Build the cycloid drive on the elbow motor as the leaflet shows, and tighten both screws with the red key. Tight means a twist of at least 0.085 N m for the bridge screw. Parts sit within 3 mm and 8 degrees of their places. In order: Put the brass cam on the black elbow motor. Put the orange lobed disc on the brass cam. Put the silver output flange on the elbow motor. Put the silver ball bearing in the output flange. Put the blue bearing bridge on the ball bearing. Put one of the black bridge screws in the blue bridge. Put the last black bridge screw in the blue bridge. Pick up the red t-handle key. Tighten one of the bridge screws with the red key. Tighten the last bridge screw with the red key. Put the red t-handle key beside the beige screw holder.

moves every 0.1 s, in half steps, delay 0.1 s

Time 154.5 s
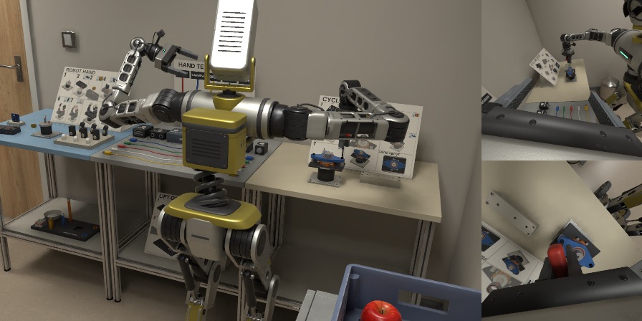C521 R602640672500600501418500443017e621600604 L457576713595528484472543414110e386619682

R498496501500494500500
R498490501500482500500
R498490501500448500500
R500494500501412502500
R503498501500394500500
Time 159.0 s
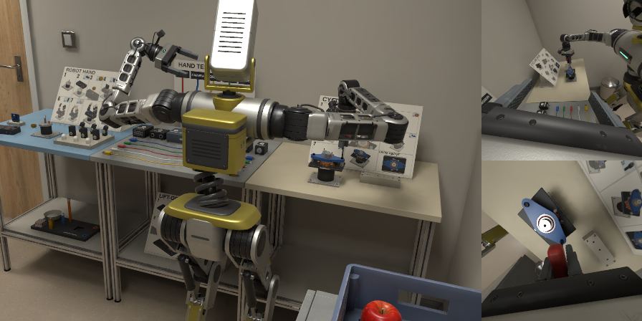C521 R601640673501600499581500559017e621601605 L457576713595528484472543414110e386619682

R500504500498612501500
R500504500498614501500
R500504500500614500500
R500504500500612500500
R500504500500612500500
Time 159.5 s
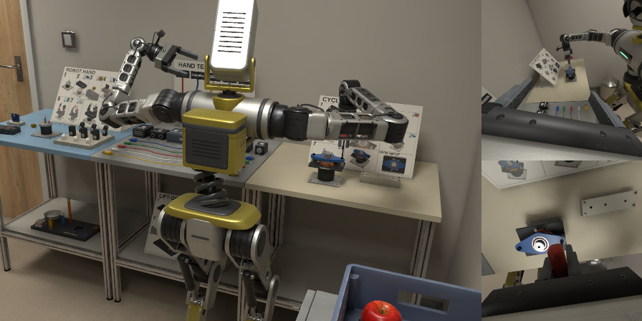C521 R602640673500600499592500461017e621601605 L457576713595528484472543414110e386619682

R500504500500612500500
R500504500500612500500e501492497
R500504500500612500500
R500504500500612500500
R500504500500612500500
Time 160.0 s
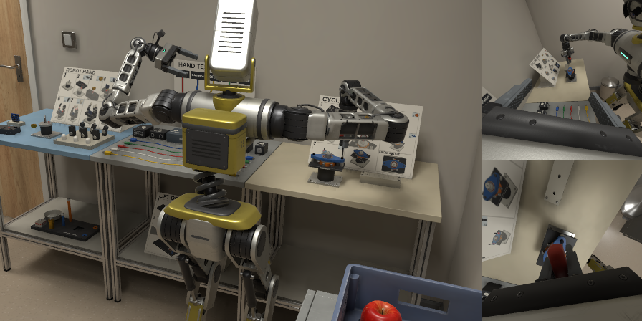C521 R602640673499600500515500401017e621600605 L457576713595528483472543414110e386619682

R500504500500614500500
R500504500500614500500
R500504500500606500500
R500504500500566500500
R500504500500526500500
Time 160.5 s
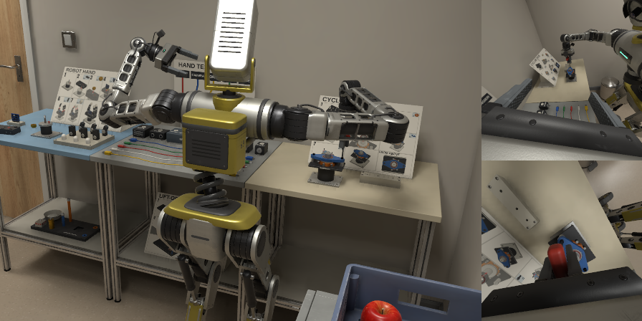C521 R602640672500600500424500435017e621601604 L457576713595528484472543414110e386619682

hold
hold
R500496500500494500500
R500490500500482500500
R500490500501448502500
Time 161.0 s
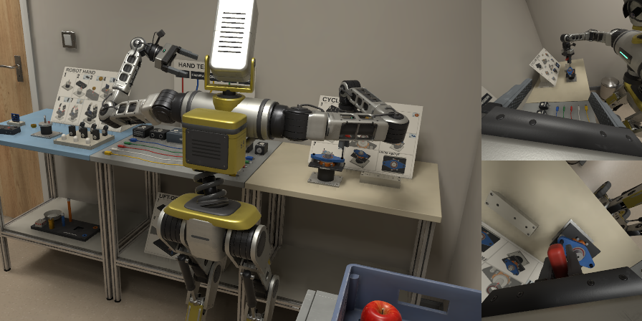C521 R602640672500600500418500442017e621601604 L457576713595528484472543414110e386619682

R498494501501412502500
R501498502500394500500e501494497
R501500502500390500500
R500500500500390500500
R498500501500392500500
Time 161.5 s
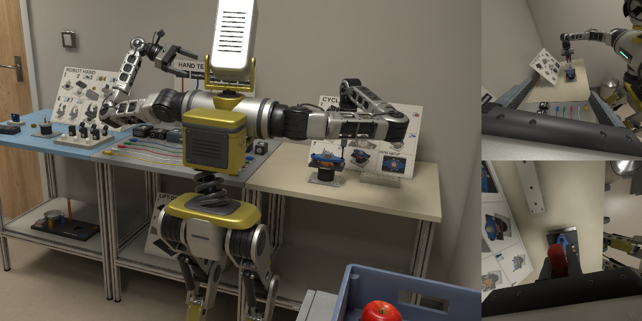C521 R602639673499600500481500402017e621600605 L457576713595528484472543414110e386618682

R498498501502392499500
R500500500500390500500
R500500500500390500500
R500500500500390500500
R498500501500390500500
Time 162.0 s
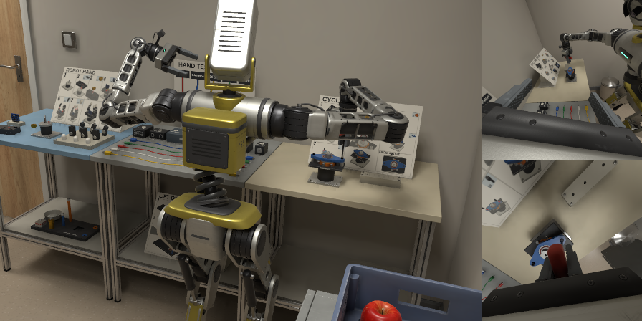C521 R602639673499600500573500432017e621601605 L457576713595528483472543414110e386619682

R498500501500390500500
R500500500500390500500e501494497
R499500498500390500500
R499498498500390500500
R500500500498390501500
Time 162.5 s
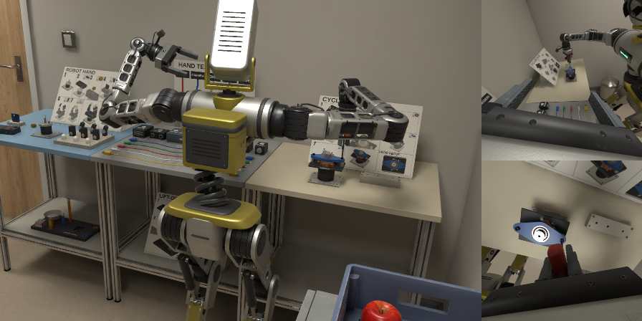C521 R601638673500600499597500526017e621600606 L457576713595528484472543414110e386619682

R500500500498390501500
R500500500500392500500
R500500500500392500500
R502500499500390500500
R502500499500390500500
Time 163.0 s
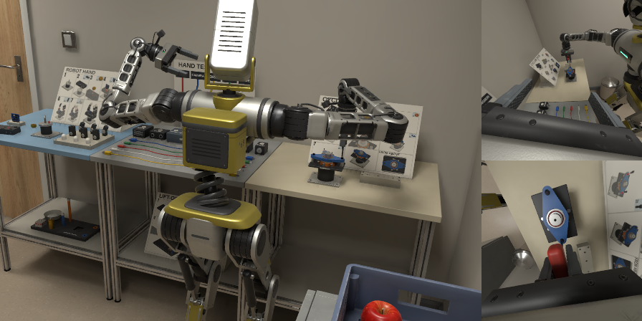C521 R601638673501600499530500596017e621601606 L457576713595528484472543414110e386619682

R499500498500390500500e501492497
R500500500498390501500
R500498500500390500500
R500500500501390502500
R502502499500398500500
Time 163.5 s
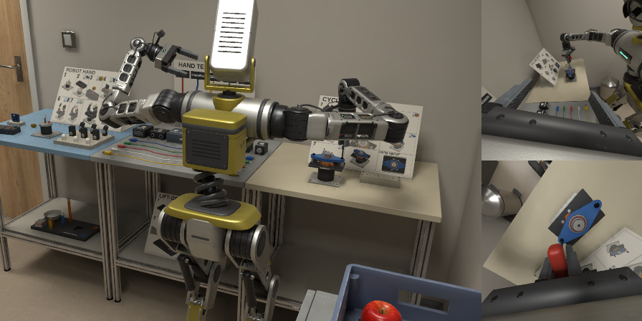C521 R601638672501600500434500575017e621600605 L457576713595528483472543414110e386619682

R500506500500436500500
R500508500500476500500
R500508500
R500508500500508500500
R500508500500546500500
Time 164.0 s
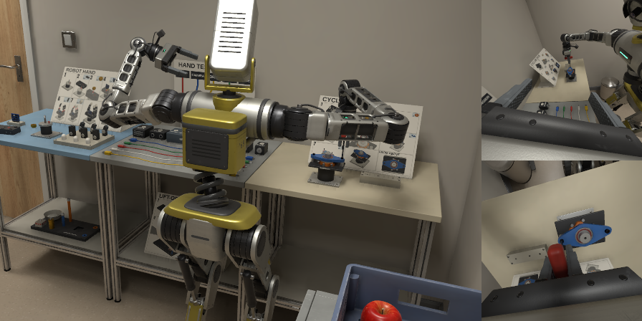C521 R602640672501600501406500535017e621601604 L457576713595528484472543414110e386619682

R500506500500586500500
R500504500500606500500
R498504501500610500500
R498504501500610500500e500496504
R500504500500610500500
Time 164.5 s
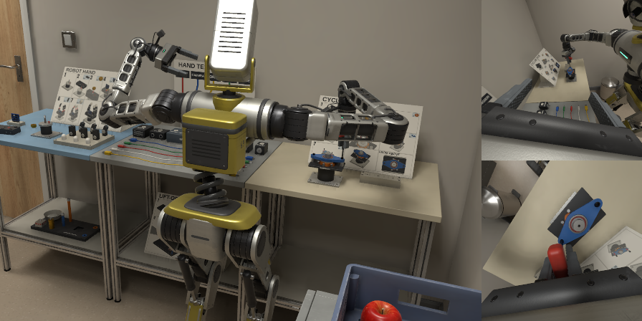C521 R601640672501600500453500588017e621602605 L457576713595528483472543414110e386619682

R500504500501610502500
R500504500500612500500
R498504501500612500500
R500504500500610500500
R500504500501610502500
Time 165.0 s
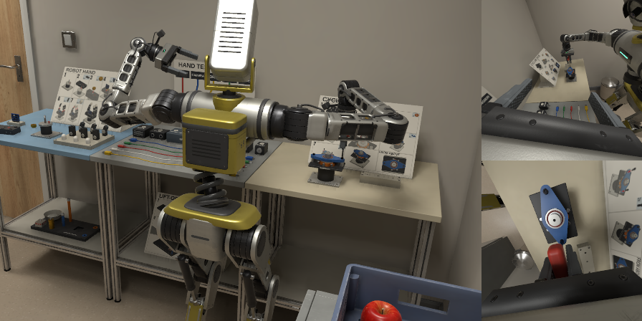C521 R601640673501600500549500587017e621601605 L457576713595528484472543414110e386619682

R500504500498612501500e501496497
R500504500498612501500
R500504500500610500500
R500504500500610500500
R500504500500610500500
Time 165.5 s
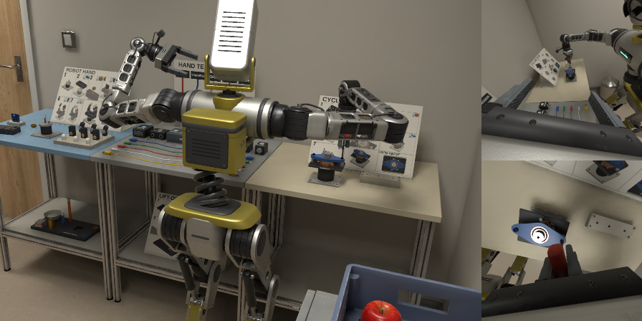C521 R602640673500600499600500505017e621601605 L457576713595528484472543414110e386619682

R500504500500610500500
R500504500500610500500
R500504500500612500500
R500504500500612500500e501492497
R500504500500610500500
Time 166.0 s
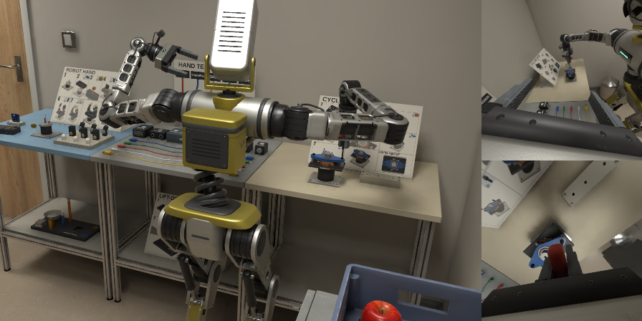C521 R602640673499600500557500418017e621602605 L457576713595528483472543414110e386619682

R500504500500610500500
R500504500500610500500
R500504500501604502500
R500504500501568502500
hold
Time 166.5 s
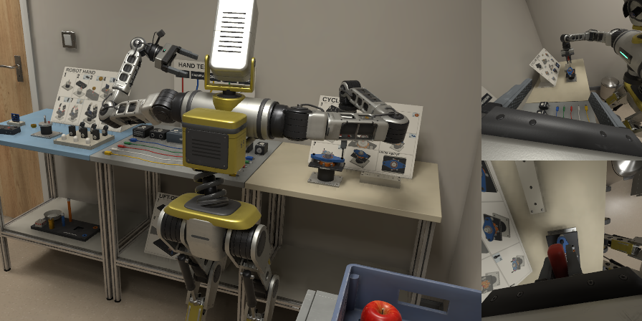C521 R602640672500600501464500407017e621601604 L457576713595528484472543414110e386619682

hold
hold
hold
R498504501500488500500
R498502501500474500500
R498498501500474500500
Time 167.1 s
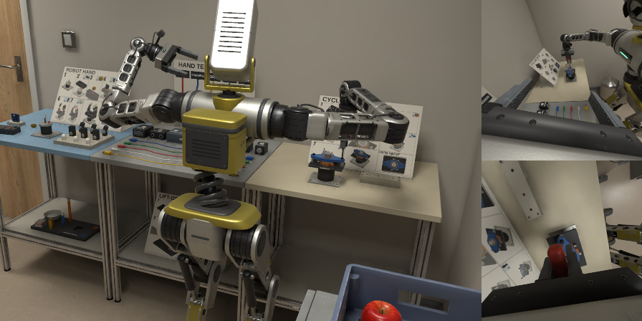C521 R602640672499600501457500410017e621601604 L457576713595528484472543414110e386619682

R500492500500484500500
R500486500
R503482501500494500500
R517484499500474500500
R537490499500452500500
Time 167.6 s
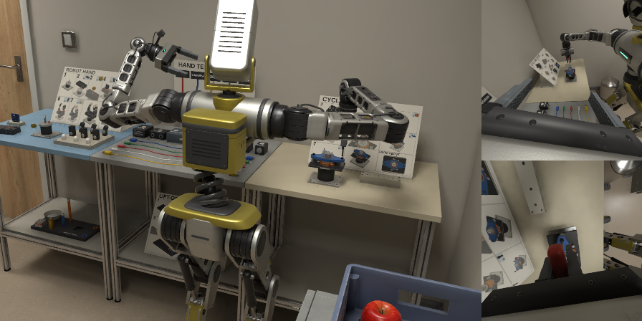C521 R602638673500600501470501405017e621600605 L457576713595528483472543414110e386619682

R562500497500436500500
R581512495500428500500
R590520495500430500500
R592524495500434500500
R593526494500436500500
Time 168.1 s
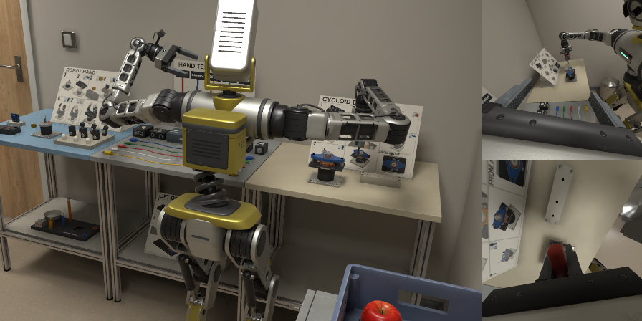C521 R619639672499600500525500403017e621601602 L457576713595528484472543414110e386619682

R592528495501436497500
R588528496501436497500
R582526497499436498500
R571524497500436500500
R558522498502438499500
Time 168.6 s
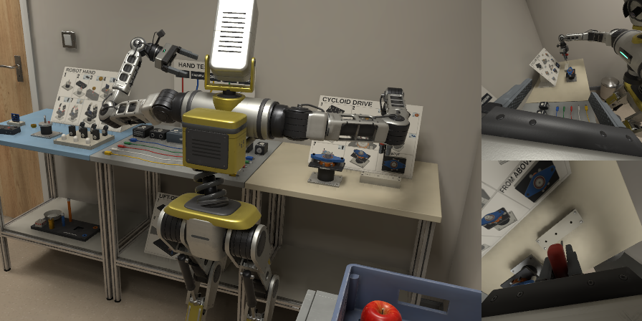C521 R643646671499600499574500433017e621602603 L457576713595528484472543414110e386619682

R539522498501454497500e500496511
R520522500499470498500
R507512501500484500500
hold
hold
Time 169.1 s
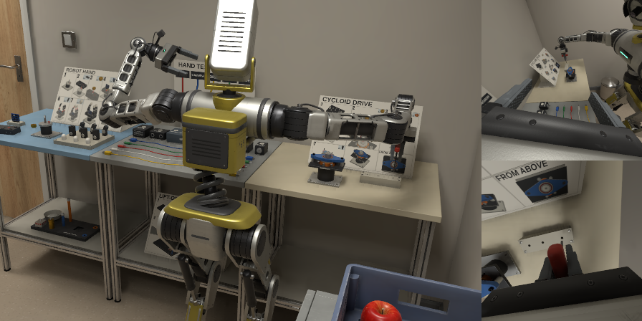C521 R652651671499600499594500465017e621602606 L457576713595528484472543414110e386619682

hold
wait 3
R500510500
R499520498
R501522497499500498500
R500518500
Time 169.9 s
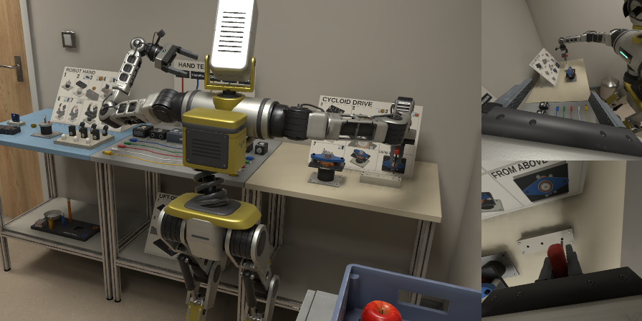C521 R652654670499600499594500465017e621603606 L457576713595528484472543414110e386619682

R500516500
R500514500
R500512500
R500510500
R500506500
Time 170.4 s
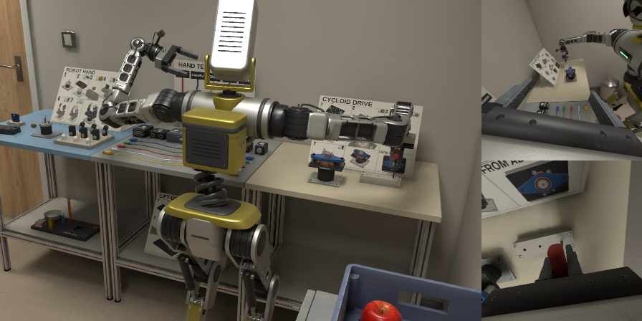C521 R652658670500600499594500465017e621604606 L457576713595528484472543414110e386619682

R500502500
hold
hold
R500512500
R500524500
R500526500
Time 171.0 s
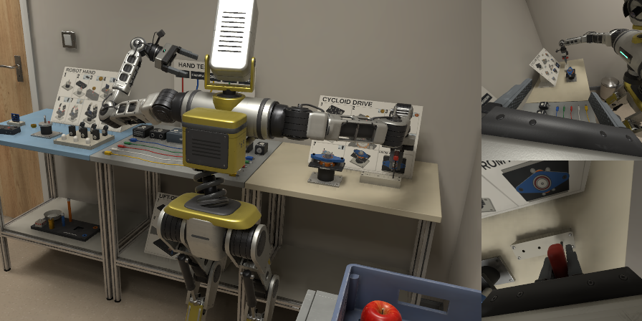C521 R652660670500600499594500465017e621605606 L457576713595528484472543414110e386619682

R500518500
R500512500
R500508500
hold
hold
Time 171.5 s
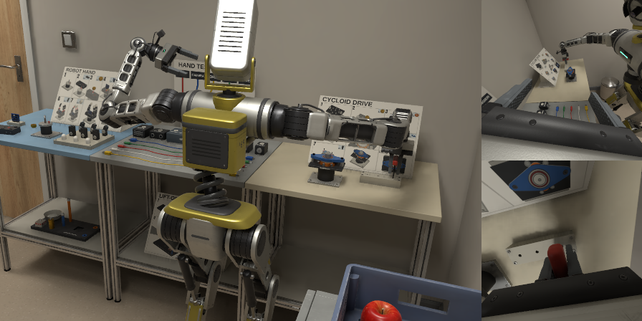C521 R652664670500600499594500465017e621606606 L457576713595528484472543414110e386619682

R500500500500500500529
hold
hold
hold
hold
R500492500
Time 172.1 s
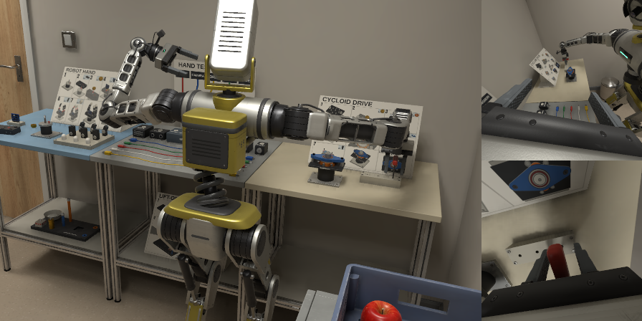C521 R652664670500600499594500465046e621606606 L457576713595528484472543414110e386619682

R500480500
R500462500
R500448500
R501436502
R501430502
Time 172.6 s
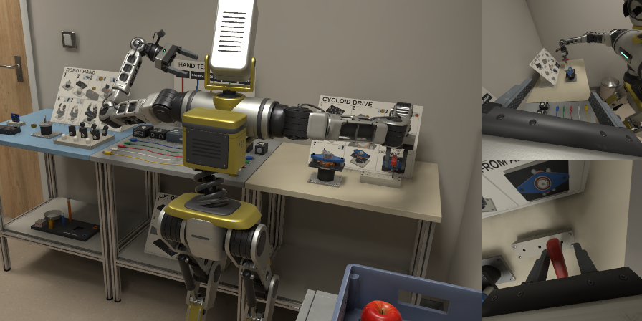C521 R652657670500600499594500465046e621604606 L457576713595528484472543414110e386619682

R498430501
R498434501
R500448500
R500466500
R500484500
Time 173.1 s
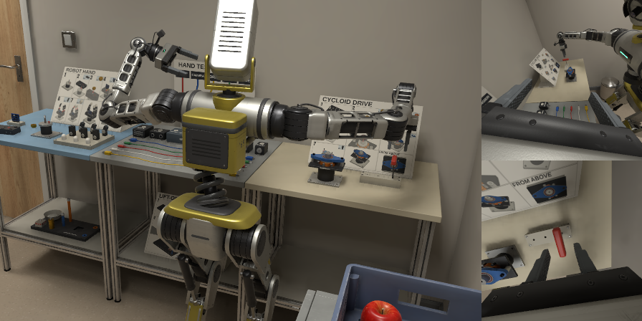C521 R652640670500600499594500465046e621599607 L457576713595528484472543414110e386619682

hold
hold
hold
hold
hold
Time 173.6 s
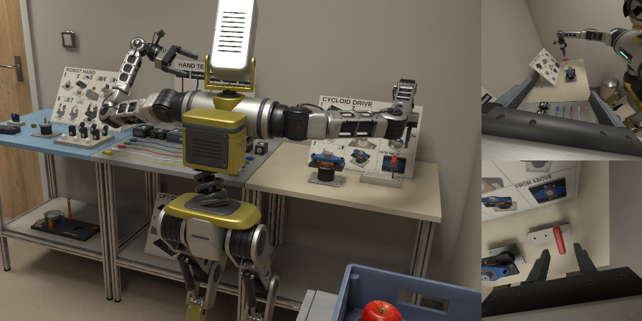C521 R652637670500600499594500465046e621598608 L457576713595528484472543414110e386619682

hold
hold
hold
hold
hold
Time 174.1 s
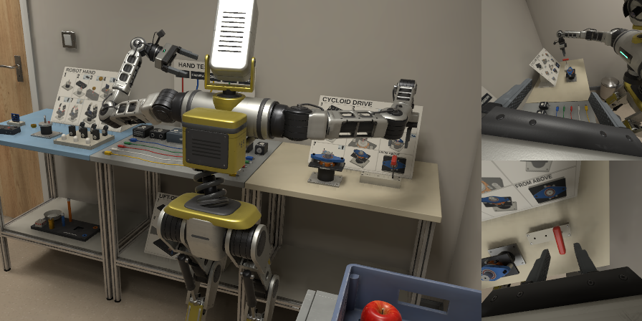C521 R652638670500600499594500465046e621599608 L457576713595528484472543414110e386619682

done
